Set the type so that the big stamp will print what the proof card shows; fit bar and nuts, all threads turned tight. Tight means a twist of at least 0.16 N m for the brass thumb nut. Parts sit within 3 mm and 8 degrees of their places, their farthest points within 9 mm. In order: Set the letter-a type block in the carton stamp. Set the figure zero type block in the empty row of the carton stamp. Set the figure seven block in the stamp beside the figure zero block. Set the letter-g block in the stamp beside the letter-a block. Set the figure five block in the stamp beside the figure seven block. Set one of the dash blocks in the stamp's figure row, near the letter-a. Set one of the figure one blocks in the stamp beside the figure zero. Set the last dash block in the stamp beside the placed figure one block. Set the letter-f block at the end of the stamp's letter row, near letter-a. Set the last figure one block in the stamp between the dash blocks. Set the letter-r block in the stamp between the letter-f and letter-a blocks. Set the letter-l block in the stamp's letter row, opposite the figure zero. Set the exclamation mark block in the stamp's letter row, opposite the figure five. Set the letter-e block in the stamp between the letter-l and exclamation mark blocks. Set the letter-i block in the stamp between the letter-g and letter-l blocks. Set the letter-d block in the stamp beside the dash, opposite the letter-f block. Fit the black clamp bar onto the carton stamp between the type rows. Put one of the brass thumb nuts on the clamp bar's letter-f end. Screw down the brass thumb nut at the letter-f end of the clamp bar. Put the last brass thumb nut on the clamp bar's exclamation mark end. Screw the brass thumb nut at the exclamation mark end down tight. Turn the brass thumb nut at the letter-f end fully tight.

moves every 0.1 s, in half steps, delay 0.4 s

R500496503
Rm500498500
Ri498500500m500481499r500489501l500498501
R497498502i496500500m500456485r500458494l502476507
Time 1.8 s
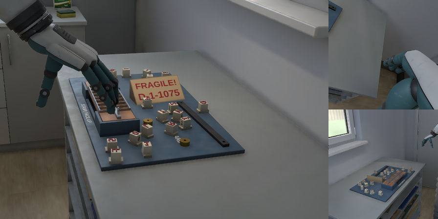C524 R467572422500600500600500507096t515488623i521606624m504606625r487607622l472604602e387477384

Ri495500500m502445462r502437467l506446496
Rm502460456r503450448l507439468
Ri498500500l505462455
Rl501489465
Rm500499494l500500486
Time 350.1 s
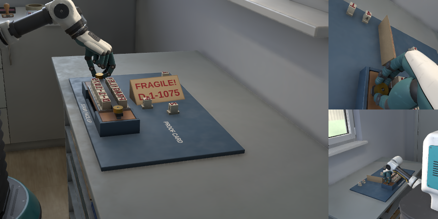C524 R455614574500600501600500495015t513530624i523557624m506562625r490543556l478542551e355591574

Rt508535484i497488495m494478489
Rt507532487i497489496m494479489
Rt503515495i498495498m499490496
Rt499498500i501503501m509499500
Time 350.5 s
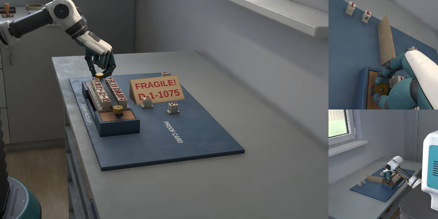C524 R456614574501600501600500495015t514530624i525557624m511562625r490543556l478542551e356591574

Rt496495500i501506501m510503500
Rt497494500i501507501m505504499
Rt497490500i501514501m502510499r500499502l500499501
Rt499491500i500515500m500510499r500498506l501498505
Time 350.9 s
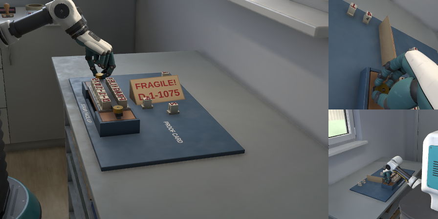C524 R455614575501600501600499496014t518531624i524555624m506563626r490543556l478542551e356591574

Rt500496500i499509500m497505500r500499504l501499503
Ri499503500m496500500r500498506l501499506
Rt500502501r500499505
Rr500498503l500499504
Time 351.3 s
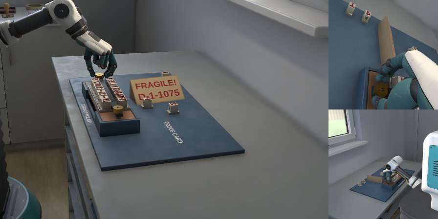C524 R455614574500600501600500495032t515522624i525566625m511571625r490543557l478541552e356591574

Rt500501500r500500502
hold
Rr500500501
R498496501500496500500
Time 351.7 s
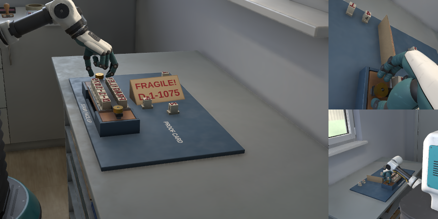C524 R455614574500600501600500495037t515520624i524572625m507573625r490541564l479540558e356591574

R497496500497482500500m499500500
R498496497497464500500
R498496497500450500500
R497496500500440500500
R497496500500436500500
R497496500500434500500
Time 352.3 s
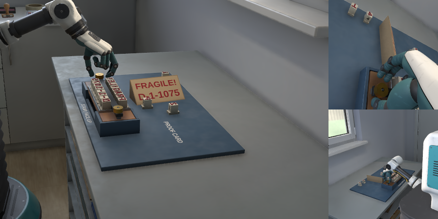C524 R455614574500600500600500503037t515521624i524572625m506573625r490540566l478539559e356591571

R497494500500434500500
R498494501500436500500
R497496500500436500500
R497496500501438502500
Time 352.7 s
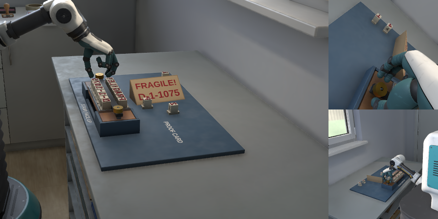C524 R455614574500600499593500537037t515521624i524572625m506573625r490540566l478539559e358589563

R497496500501448502500
R498496501500462500500
R498496501500480500500
hold
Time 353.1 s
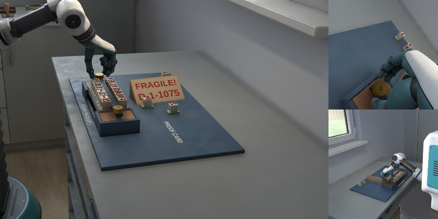C524 R455614573500600499568501574037t515521624i524572625m506573625r490540566l478539559e364585554

hold
hold
hold
R497498502
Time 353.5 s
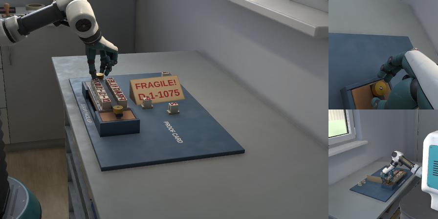C524 R455613573500600499545500589037t515521624i524572625m506573625r490540566l478539559e369581552

R498500504
hold
hold
R497496502
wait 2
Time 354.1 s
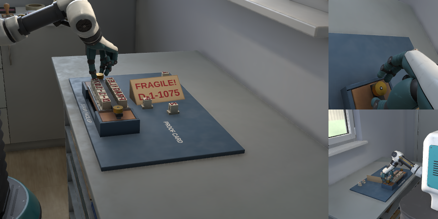C524 R455614573500600500545500590037t515521624i524572625m506573625r490540566l478539559e370581552

hold
Rt500504500i500496500m500496500
hold
Rt500504500i500496500m500496500
Rt500503500i499496500m500496500
Rt500503500m500496500
Rt500503500i500496500m500496500
Rt500504500i500497500m500496500
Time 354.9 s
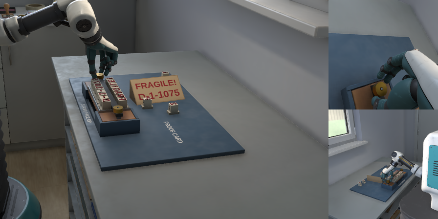C524 R455614574500600500545500590030t515524624i524569625m506569625r490540566l478539559e369581552

Rt500499500i500496500m500496500
Ri500496500m500501500
Ri500496500
Rt500501500i500501500m500499500
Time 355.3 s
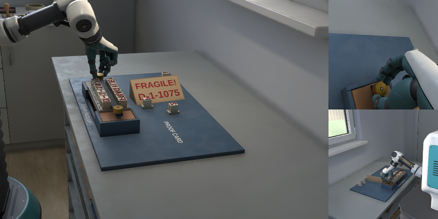C524 R455614574500600500545500590023t515527624i524565625m506565625r490540566l478539559e369581552

Rt501514497i499495498m500493498r500500499l501500499
Rt502523493i498491497m500489496r500500497l501500497
Rt502519494i499492497m500491496
Rt502521493i498490497m500489496r500500497l501500497
Rt503524492i498489496m499487495r500500497l501501498
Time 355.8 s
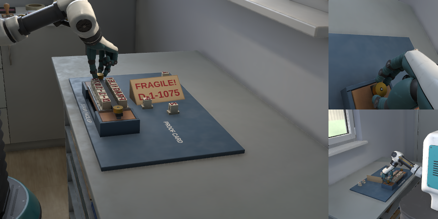C524 R455614574500600500545500590020t515528624i524561625m506563625r490540566l478539559e369581552

Rt503525491l501501498
Ri498488495m499487494r500500497l500500498
Rt503526490l500500498
Rt503528488i498487495m500486493r500501497l500500498
R498496501500508500500t503529488l500501498
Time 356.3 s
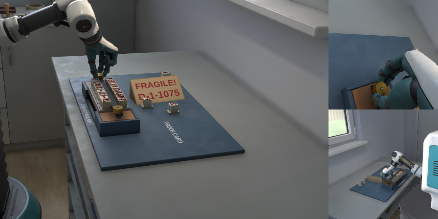C524 R455614573500600500545500590017t515529624i523560625m506562625r490540561l479540555e369581552

R498494501500522500500t503530488
R497494502500534500500i497486495m500485493r500501499l500501499
R498494501499538498500t505532486i497485494m500484492l500501499
R498496501499538498500t507533485m499482491r499501499
R498496501499538498500r499501499
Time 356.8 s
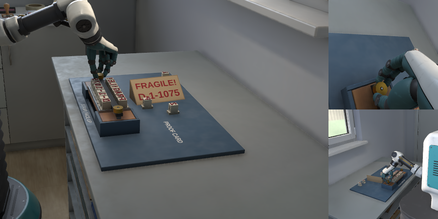C524 R455614573500600500546500589016t515530624i524560624m506562625r490541558l479540552e369581552

R498494501500538500500t510533485
R500494500500538500500
R500494500500534500500
R500494500499524498500t514533485r500501499
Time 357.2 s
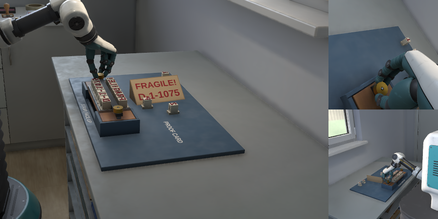C524 R455614574500600500565500576016t511531623i524559624m507563625r490542557l478541551e364585554

R500494500499518498500
R500494500497514500500t516533485i496486494m500480490
R500494500498514501500
R499494498498514501500t517533485i496485494
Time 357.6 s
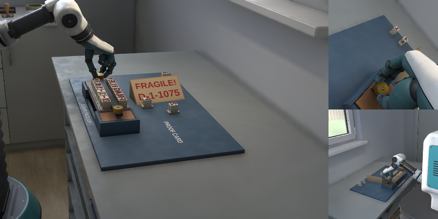C524 R455614574500600500582500558015t508531623i525558624m505564625r490542556l478542551e360587557

R497494500500512500500
hold
Rt518534484i497483493
hold
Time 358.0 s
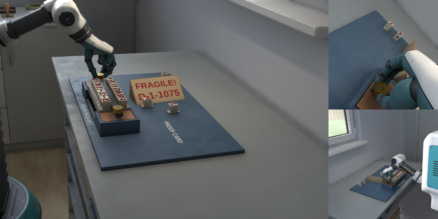C524 R455614574500600500587500549016t508531623i524560624m508563625r490543556l478542551e359588559

hold
Rt510518495i497491497m497490496
R498494504t499500500i499500500m500500501
Rt499498500i499502500m501502500
R498494501t500497500i500504500m501504500
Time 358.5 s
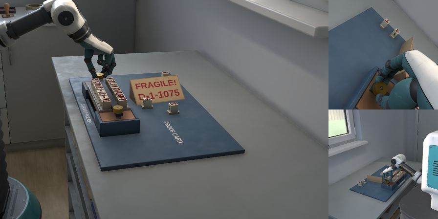C524 R455614573500600500589500545016t510531623i525560625m509563625r490543556l478542551e359589560

Rt502491500i500510500m500510499r500499502l500499501
Rt505491500i499511500m498509500r500498506l501497503
Rt505495500i499507500m498504500r500499504l501498505
Rm498500500r500498504
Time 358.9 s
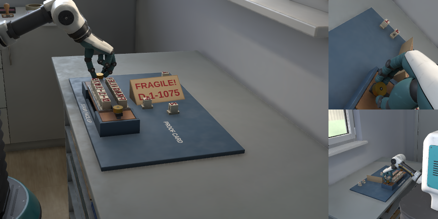C524 R455614574500600500590500545022t508527624i525562625m509566625r490543556l478542551e359589560

Rr500499505l500500502
R497494502t501501501l500500502
R497482502
R499470498r500500502l500500502
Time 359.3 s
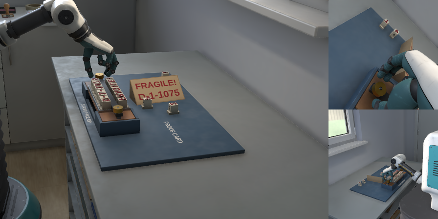C524 R455613574500600500590500544038t513520624i524572625m507573625r490541560l479539555e359589560

R505466483500502500500
R512472463500506500500l501500502
R522480434500510500500
R531486410499514498500
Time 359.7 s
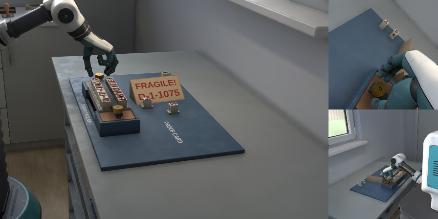C524 R455611574500600500590500544037t514521624i524572625m507573625r490540565l478539557e359588560

R537492395499518498500
R537494392500518500500
R537494392500518500500
R537494392499518498500
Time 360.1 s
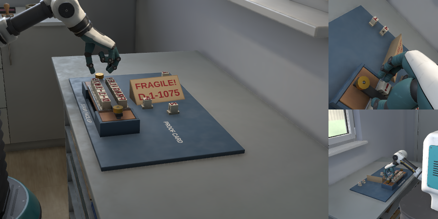C524 R458607564500600500592500540036t514521625i524572625m507573625r490540566l479539559e362586554

R539496391499520498500
R537496389499520498500
R535494393500518500500
R531496404499516498500
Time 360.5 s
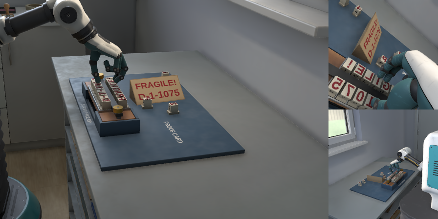C524 R466607542500600500596500529036t514521625i524572625m507573625r490540566l479539559e365579539

R524496427499512498500
R514496450499508498500
R505494478
hold
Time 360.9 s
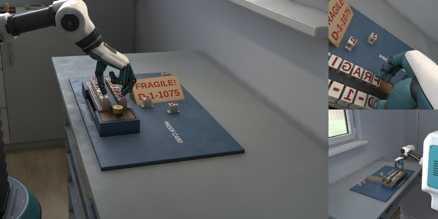C524 R473607520499600500599501516036t514521625i524572625m507573625r490540566l479539559e371570532

R498496501
hold
hold
R497510502
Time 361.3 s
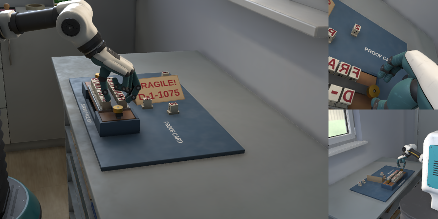C524 R476607511500600500599500511036t514521625i524572625m507573625r490540566l479539559e376565530

R497524502
R497532502
R498528501
R498516501
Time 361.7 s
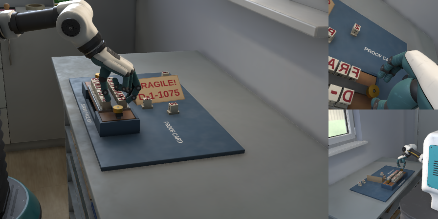C524 R476607511500600500599500511036t514521625i524572625m507573625r490540566l479539559e376565531

R497504502
R497496502
hold
hold
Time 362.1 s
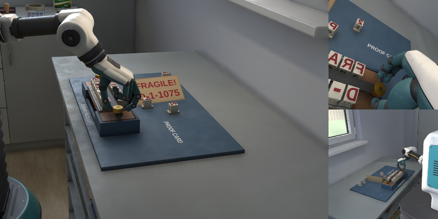C524 R476613511500600500599500511036t514521625i524572625m507573625r490540566l479539559e376566532

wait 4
Rt501506500i500496500m500495500
hold
Rt500505500i500496500m500495500
Rt500505500i500496500m500495500
Rt500502500i500496500m500495500
Rt500500499i500496500m500495500
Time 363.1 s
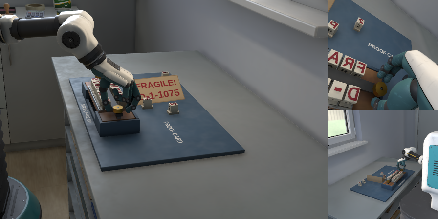C524 R476614511500600500599500511034t515522625i524571625m507571625r490540566l479539559e376566532

R497496502i500496500m500495500
Rt500499500i500496501m499500500
Ri500496500
Rt500501500i500499500m500498499
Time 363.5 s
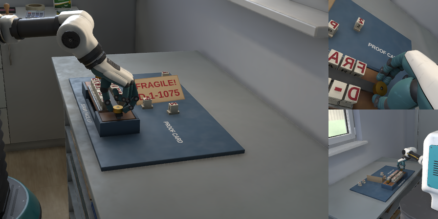C524 R476614511500600500599500511023t515527625i524566625m507565625r490540566l479539559e376566532

Rt501515496i499494497m500491497r500501498l500500499
Rt503525491i498488495m500486494r500500497l500500497
Rt502522493i498489496m499488495r500500497
Rt503524492i498488496m499487494r500500497l501501497
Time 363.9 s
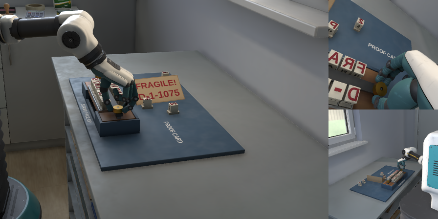C524 R476614511500600500599500511022t515526624i524562626m506563625r490540566l479539559e376566532

Rr500500497
Rr500500497l501501498
Rm500487494r500500497l500500498
hold
Rr500501497l500500498
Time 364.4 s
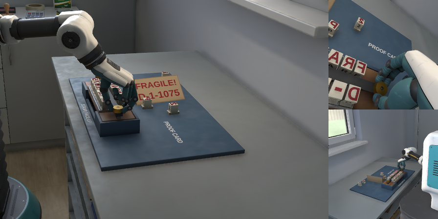C524 R476614511500600500599500511017t515529624i524561625m506562625r490540562l479540556e376567532

hold
hold
Rr499501499l500501499
hold
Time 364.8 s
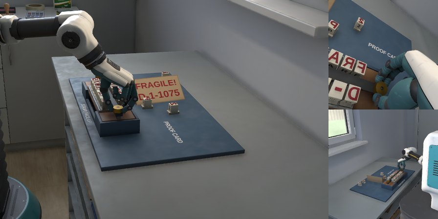C524 R476614511500600500599500511017t515529624i525561625m507562625r490540559l479540553e376566532

hold
R497494502500514500500r500501499l500501499
R497494502500528500500
R497494502500538500500
R497494502500538500500
R497494502500538500500t504527489i497487495m498484492r500501500
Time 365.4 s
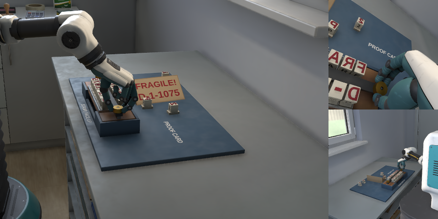C524 R476614511500600500600500509017t515529624i525561625m507562625r490542557l478541551e376567532

R496494501500538500500t506531487i496486494m498482491
R497494500498538501500t507534485i496484494m498479490
R496494498498538501500i497485494m499478489
R495496497498530501500t505531486m501477488
